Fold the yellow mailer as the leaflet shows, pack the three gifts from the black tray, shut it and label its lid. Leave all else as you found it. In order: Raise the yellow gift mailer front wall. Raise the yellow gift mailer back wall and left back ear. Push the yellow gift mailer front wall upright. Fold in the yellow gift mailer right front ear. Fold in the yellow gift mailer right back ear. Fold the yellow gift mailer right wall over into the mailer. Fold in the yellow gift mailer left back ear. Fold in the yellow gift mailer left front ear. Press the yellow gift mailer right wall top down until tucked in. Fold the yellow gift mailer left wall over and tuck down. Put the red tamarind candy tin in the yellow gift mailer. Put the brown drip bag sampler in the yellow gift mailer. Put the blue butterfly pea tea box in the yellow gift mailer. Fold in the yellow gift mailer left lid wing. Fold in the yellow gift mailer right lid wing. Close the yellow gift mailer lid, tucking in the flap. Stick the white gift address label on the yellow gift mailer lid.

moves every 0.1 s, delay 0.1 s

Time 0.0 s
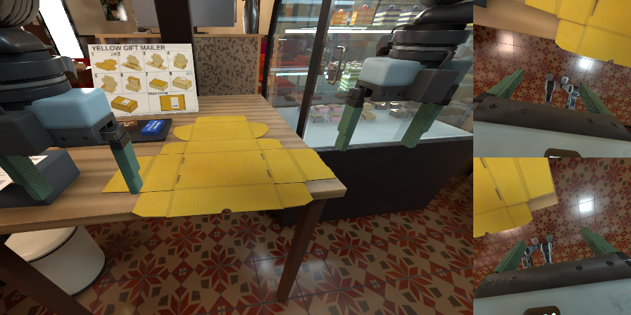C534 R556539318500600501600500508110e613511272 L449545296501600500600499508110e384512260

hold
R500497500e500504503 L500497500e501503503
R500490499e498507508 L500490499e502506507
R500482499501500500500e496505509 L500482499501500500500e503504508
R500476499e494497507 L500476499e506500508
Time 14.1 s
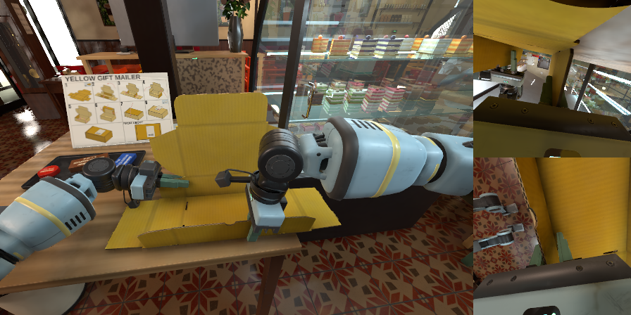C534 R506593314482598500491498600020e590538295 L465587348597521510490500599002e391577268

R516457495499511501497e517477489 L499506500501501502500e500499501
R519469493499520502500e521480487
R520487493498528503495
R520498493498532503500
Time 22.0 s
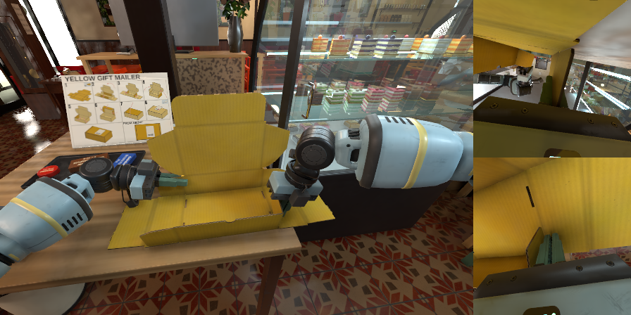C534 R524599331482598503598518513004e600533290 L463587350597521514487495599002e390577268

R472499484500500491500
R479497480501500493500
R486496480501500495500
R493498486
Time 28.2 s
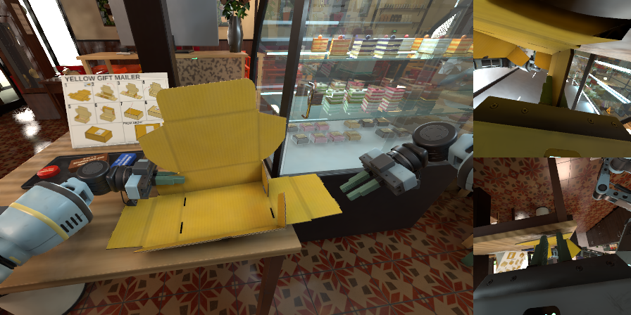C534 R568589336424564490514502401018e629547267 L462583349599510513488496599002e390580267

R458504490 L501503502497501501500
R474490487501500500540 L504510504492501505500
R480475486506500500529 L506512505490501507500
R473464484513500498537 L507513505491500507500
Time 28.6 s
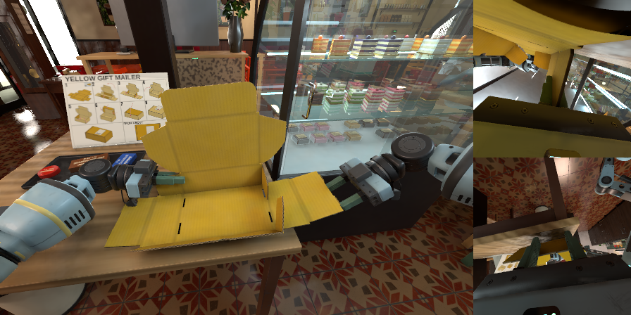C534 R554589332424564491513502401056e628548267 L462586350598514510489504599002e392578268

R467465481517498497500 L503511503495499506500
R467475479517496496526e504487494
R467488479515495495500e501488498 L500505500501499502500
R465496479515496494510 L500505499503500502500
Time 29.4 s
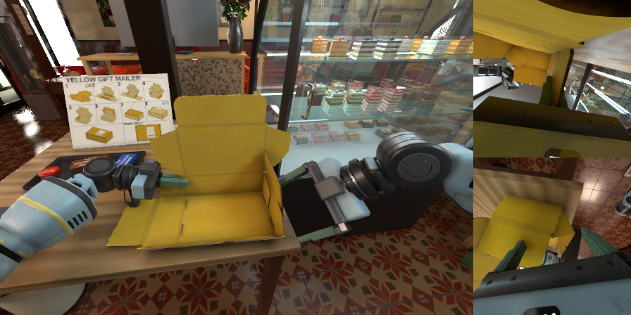C534 R524579317435574521524545414110e628540267 L464588350597521512488498599002e392578269

R482512503513508492500 L500505500501500506500
R484509516504510491500 L500505500
R486505529497510489500
R488503534491507487500
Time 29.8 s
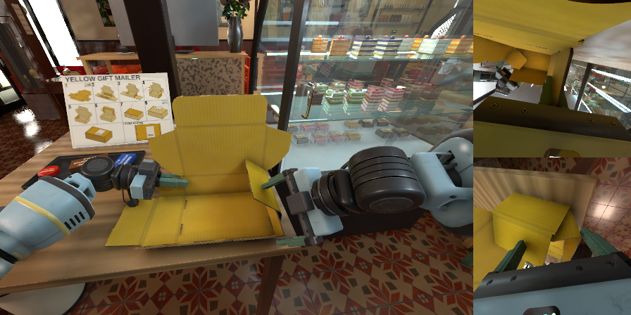C534 R516582320449577538520554418110e620533275 L463588349597522512489497599002e391577268

R489503528488505488500
R488504517488504488500e462486522
R487506507488504488500e462487519
R486509503487503487500e461491518
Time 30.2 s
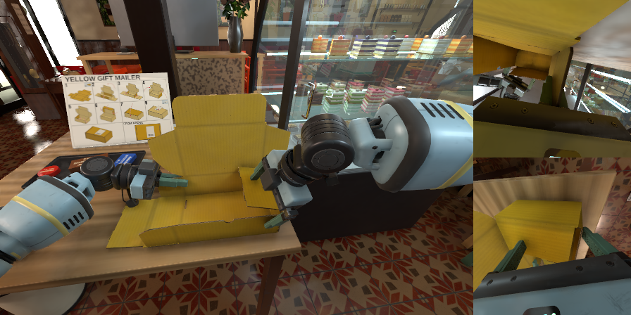C534 R511583329466590528522536409110e604527286 L463588349596524513488497599002e390577268

R488513502486502487500e460496517
R493516502485502487500
R500518497486499487500
R510517486488494487500
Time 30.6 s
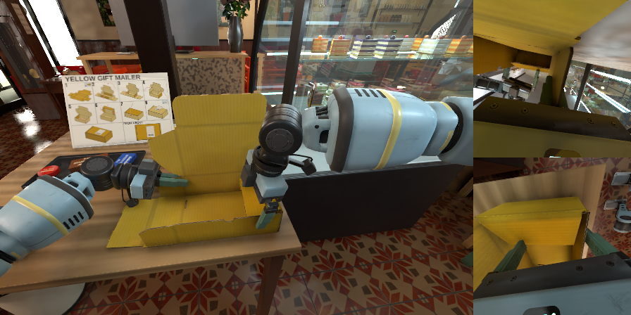C534 R507587329485598511523514404110e588524293 L464588349596524513488497599002e391577268

R518515480492486489500
R524512482497475492500
R526509491500467495500
R525506502500462498500e517503495
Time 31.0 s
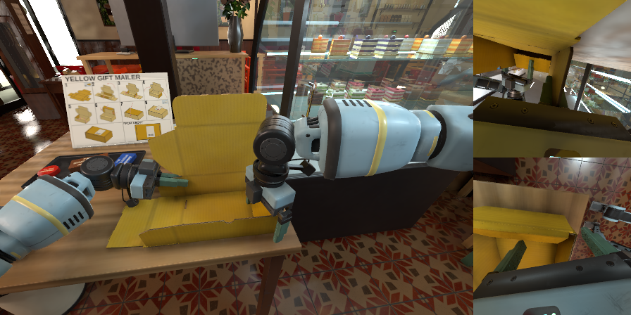C534 R515593322499600501550502414110e586526294 L464588349596524512488497599002e391577268

R522504513500459499500
R517503522500458500500
R513503528500458500500
R510501533500458499500
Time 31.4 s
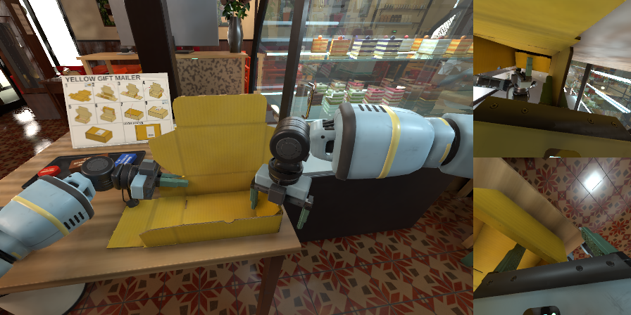C534 R523595328499600501591501458110e592530293 L464588349596524512488497599002e391577268

R504501533505462497484e490502504
R497501530517468494500e492494502
R492499522526477492468e497489499
R488498509528488493500e496488499
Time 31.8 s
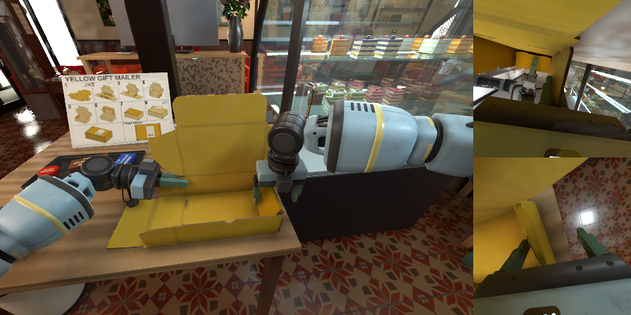C534 R524595341503599517599496509087e590531294 L464588349596524512488497599002e391577268

R487498500525496495466
R489500495518499497500
R495500495511500498481
R502501498507499498500
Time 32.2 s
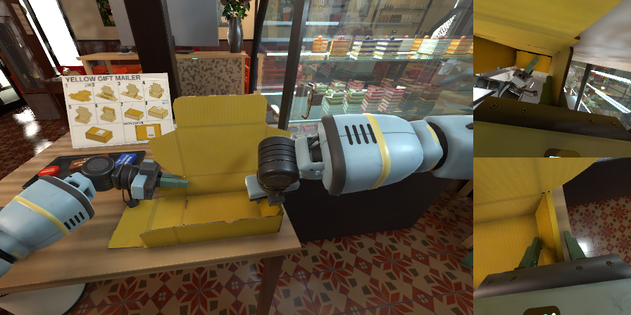C534 R519594341507588548598485513039e588527294 L464588349596524512488497599002e391577268

R506502501504499499497
hold
hold
hold
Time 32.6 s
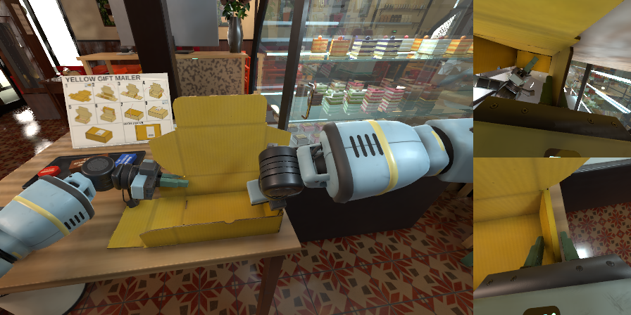C534 R520595341508585552598483513033e588527294 L464588349596524512488497599002e391577268

R503501501502500500489
R505501502504500500467
R505500502505499500500
R504501502505499499500
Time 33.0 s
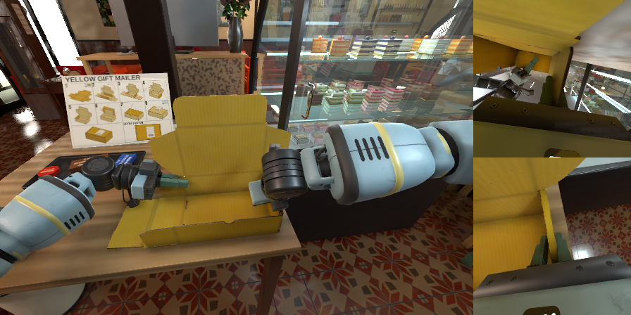C534 R521595341505584554598485513016e590528293 L464588349596524512488497599002e391577268

R504502503504501498500
R504502504503502498500
R504502504503502500500
R503502503502502502500
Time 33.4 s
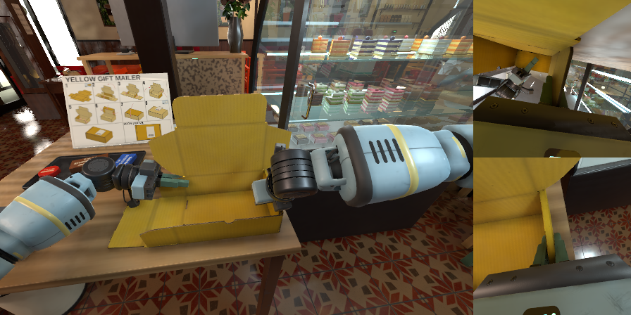C534 R521594341498583555599493515010e594529292 L464588350597523512488497599002e391577268

R503502502502502503500e504500498
R501502501502501503500
R500500501502500501500
hold
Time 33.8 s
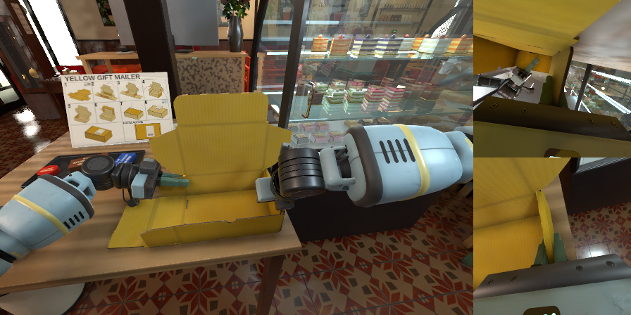C534 R521594341493583555599500513008e597529291 L464587349596524512488497599002e391577268

hold
R501507501502499501509
R501514501
R502521501
R502526500500499500500
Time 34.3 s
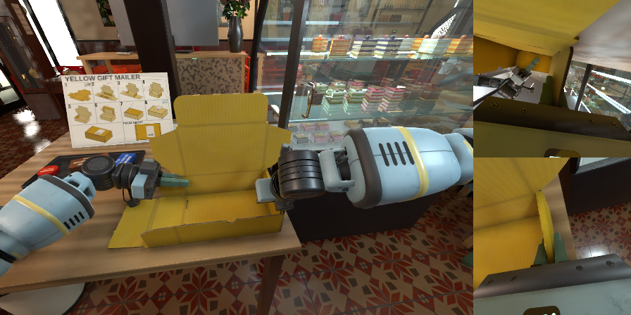C534 R521594342493582556599500512009e597530291 L464587349596524512488497599002e391577269

R502526500
hold
hold
R502525502503499498500
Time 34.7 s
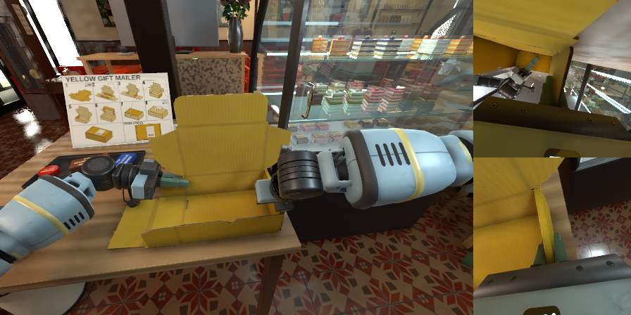C534 R521596342493584554599500512009e597531292 L464588349596524512488497599002e391577269

R503527502503499496500
R504528502503499495500
R505529502504500495509
R500502503500500501500 L500502503500500500500
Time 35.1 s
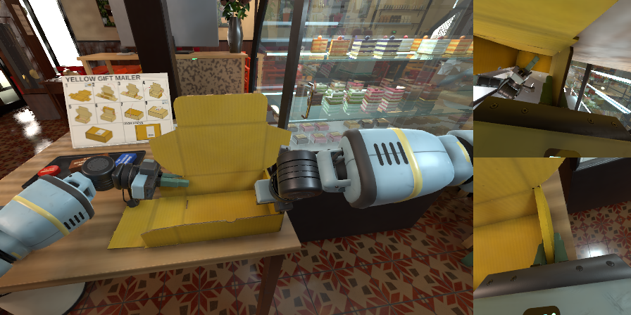C534 R521596342494584554599499513010e596531292 L464588350596524513488497599002e391577269

hold
hold
hold
R499504500
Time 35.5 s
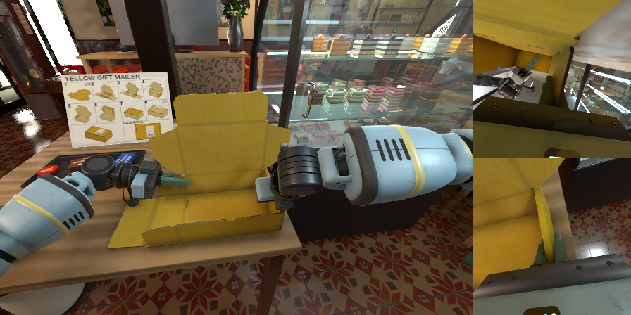C534 R521595342493585553599500513009e597531291 L464587349596524513488497599002e390577268

R499504499503500500500
R499505498504500500500
R499505497505499500500
R499506497504499500500
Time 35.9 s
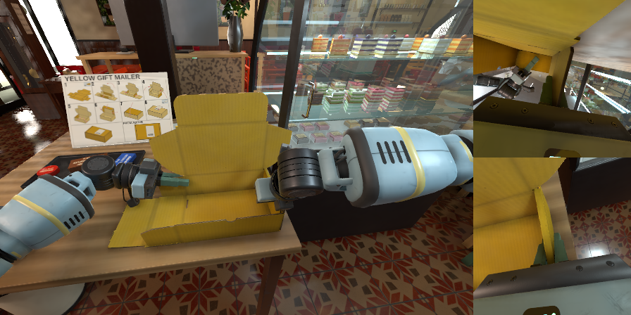C534 R521595342493584554599500512009e597531291 L464587349596524513488497599002e391577268

L499502500
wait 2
R499506499503499500490 L493501499500500500512
L485499498500500501500
L469494497500500507500
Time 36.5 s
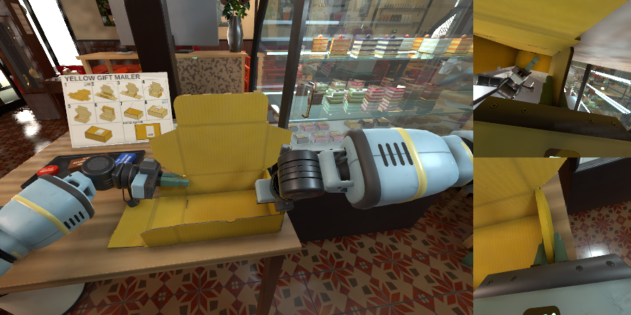C534 R521595341493583555599500512009e597531291 L464587349596524512488497599003e390577268

L458489495500501513496
L450488495502502517500
L451490495506504518500
L467496499516509514500e491480499
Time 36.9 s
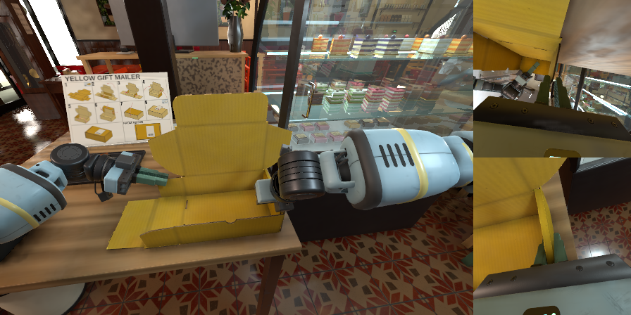C534 R521595341493583555599500513009e597531291 L447584347591539512490494599010e383569265

L485502503524515509500e502492504
L496506505528519507500e509500509
L499507506529519506503e509502507
L500507506530519506500
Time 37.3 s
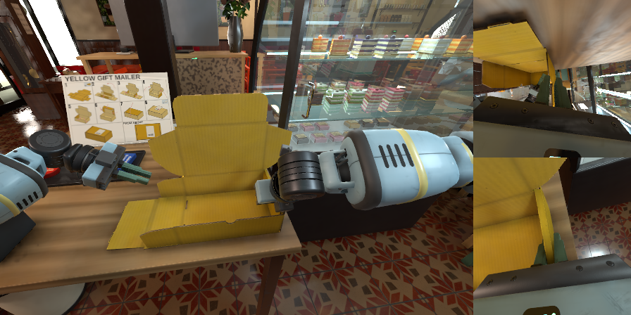C534 R521595341493583555599500513009e597531291 L438583348586550509512464592010e382564266

L501507506530519506494
L500507506530519505500
L500506506530519505500
L500507506529518506500
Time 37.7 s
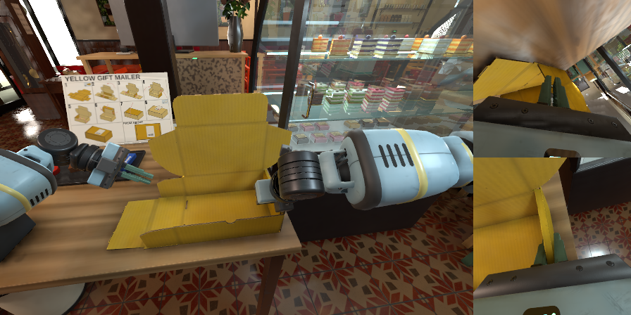C534 R521595341493583555599500513009e597531291 L438586350584554508539430561005e386566269

L504507506528518505500
L516507503524516503500
L527507497519512501500e501509498
L525504485515506502500e486510485
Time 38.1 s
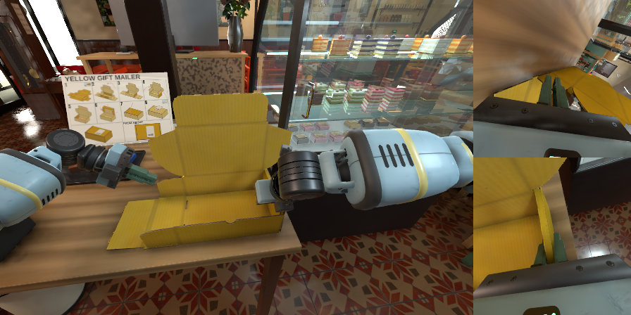C534 R521595341493583555599500513009e597531291 L441589352582556509554418517005e389568271

L516502474513502504500
L514501471515499510500
L519504474518497516500
L527506479517496521500
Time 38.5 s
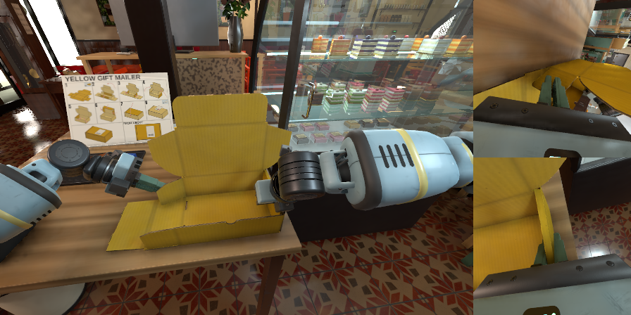C534 R521595341492583555599500514009e598531291 L449590343578559518561421495005e380571262

R501507500 L531507485513494525500
L532506493508491526500
L530505501506490525500
L528502510504491521500
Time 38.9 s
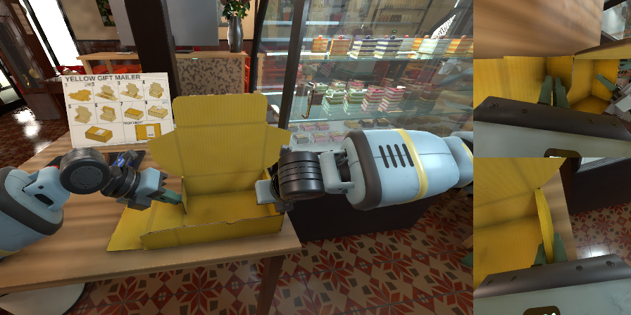C534 R520595341492583555599500514009e597531291 L462593336552577538585449488005e379567263

L527500516503492517500
L524499522503493513500
L517498524502496509500
L501497505501500500500e501496502
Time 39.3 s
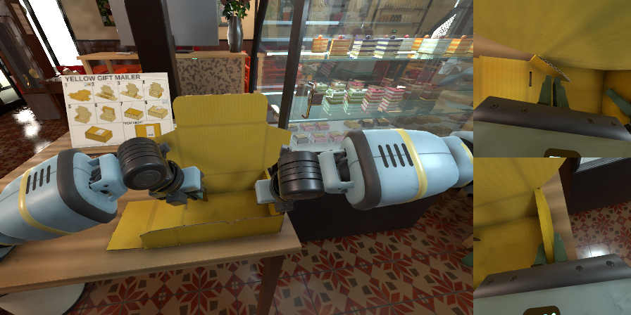C534 R521595341493583555599500513009e597531291 L473593342525585547596473497005e395562276

L484496478501505491500e466504479
L468489470496506487500e453503468
L459481475490505488500e459496469
L457482473491500498500e466488473
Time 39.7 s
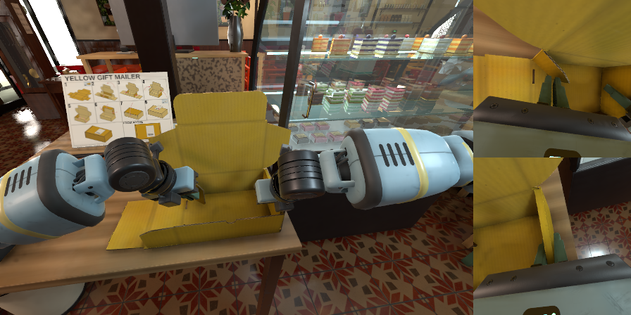C534 R521595341493583555599500513009e597531291 L468590337533583545594466494005e387561271

L459491462495496509500e472485476
L463495454499494516500
L466498451501493518500
L476508450501494514500
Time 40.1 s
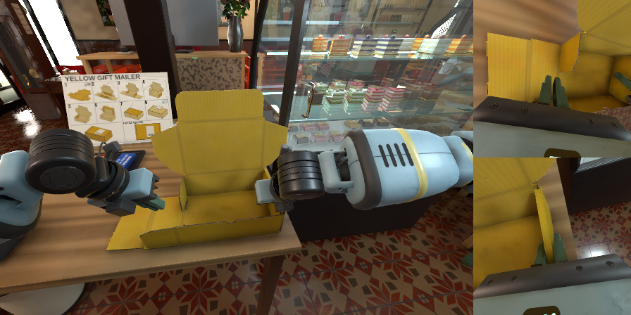C534 R521595341493583555599500513009e597531291 L451585322525588540596473500005e374556261

L489520451500496509500
L509530466
L526533486e516515516
L526525511500502499503
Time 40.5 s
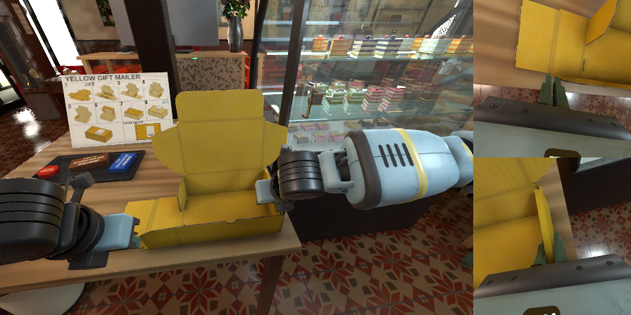C534 R521595341493583555599499513009e597531291 L446592304509590543599487506003e370557255

L511511534501502497500
L504503538492502495500
L508501534482501494500
L517501529477501494500
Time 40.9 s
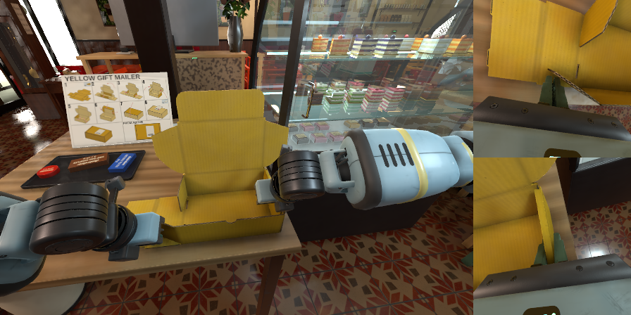C534 R521595341494583555599500512009e597531291 L453598313513591539599484504003e376561262

L525502524477500495500
L529502516482500500500
L530501509487500505500e543491530
L530499500493499509500
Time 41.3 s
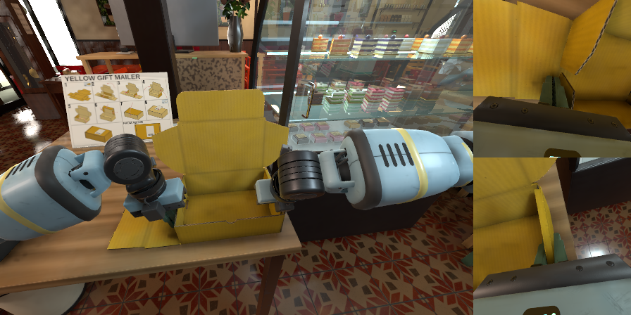C534 R521595341494583555599500512009e597531291 L463599323519598508598481509003e391560274

L530497493497499509500
L526497486499500508500
L521498482500500506500
L513498487
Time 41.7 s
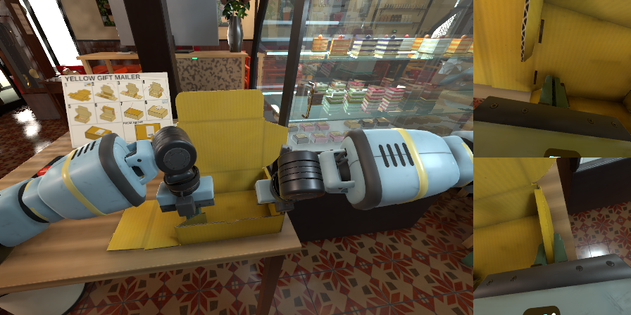C534 R521595341493583555599500513009e597531291 L475598320506600500599494511003e405556283

L505499495
hold
hold
hold
hold
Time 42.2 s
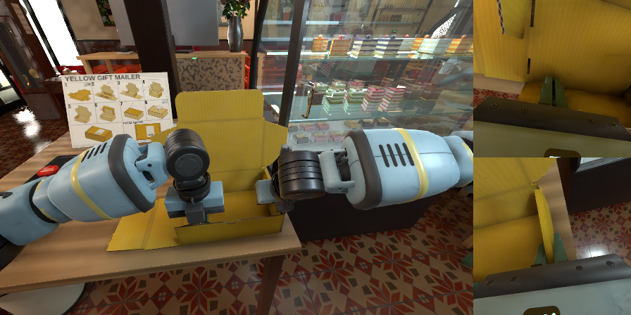C534 R521595341493583555599500513009e597531291 L479597317504600501599496511003e408556284

hold
L500501501
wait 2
R501517501503500498509 L487500510501499493500
R501525501503499496500e492508505 L473497519502498485500
R502527501503499495500 L459491514504498478500
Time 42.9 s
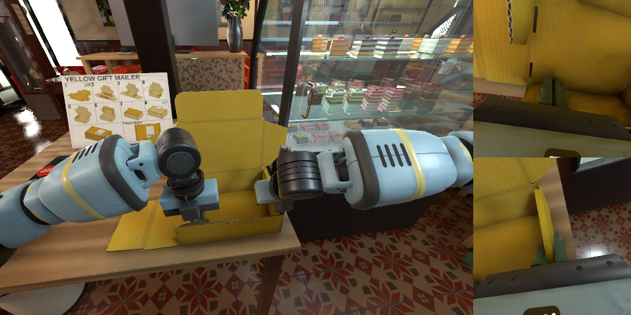C534 R520595341493583555599499514010e596531292 L475597320510599502599489512003e405557283

R503528501503500494510 L453483505505500476500e437509458
R500502502500500500500 L502502502499500501500e503499502
hold
hold
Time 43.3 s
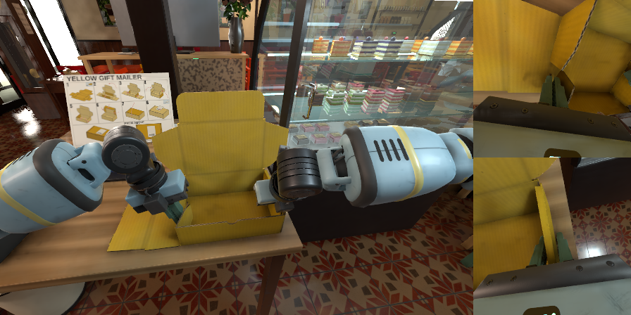C534 R521595341493586551599499515020e597530291 L470596321524597504596475512003e391560274

hold
R498503500503500499497
hold
R501504500501500500497
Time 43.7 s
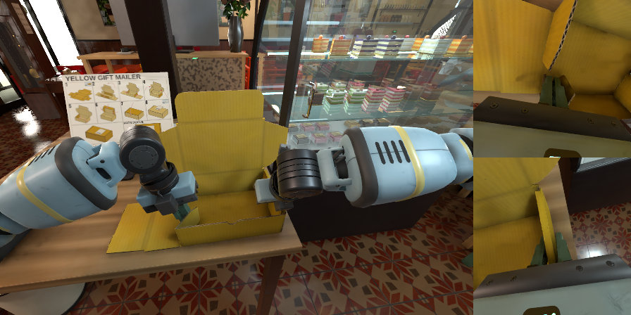C534 R521595342494584554599498514017e596530291 L469596322522597504597477513003e395559277

hold
R500504500501500500497
hold
R501506500502500500503
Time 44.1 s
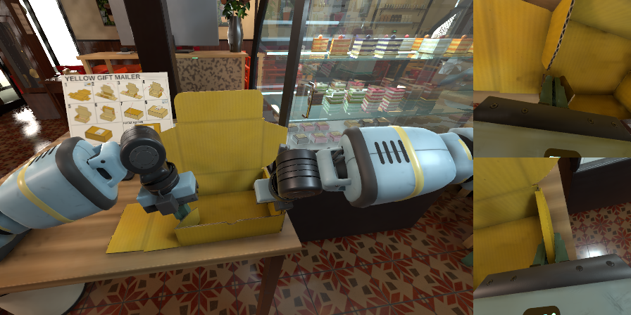C534 R521595341494584554599498514011e596530291 L469596322522597504597477513003e395559277

R501510501503499499500
R502514500503499498500
R503517500503499497500
R503519500502499497500
